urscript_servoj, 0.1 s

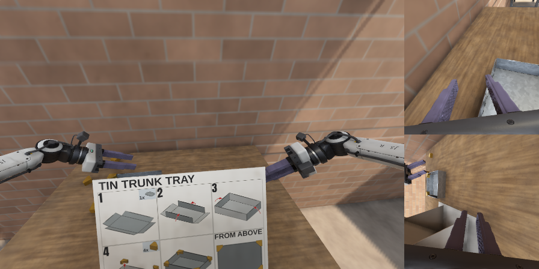R joints 96 39 -122 63 -15 69 -12, 541 -148 114, -12 78 -61, 10 -61 -79, 20. L joints 58 75 -72 76 -41 48 -75, 565 401 90, 54 -60 -59, -74 -67 0, 59. Torso joints 381. Base. Camera 158 14 531, 83 13 -54, 16 -99 0
servoj([1.6808, 0.6788, -2.1318, 1.0996, -0.2670, 1.1971, -0.2179]) # right
rq_move(215) # right
servoj([1.0146, 1.3143, -1.2525, 1.3286, -0.7184, 0.8405, -1.3148]) # left
rq_move(137) # left
set_torso([0.381])
set_base([0.000, 0.000, 0.0000])

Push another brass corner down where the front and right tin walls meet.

servoj([0.9508, 1.3850, -1.2258, 1.2882, -0.6310, 0.8597, -1.3960]) # left
set_base([0.000, 0.000, -0.0001])
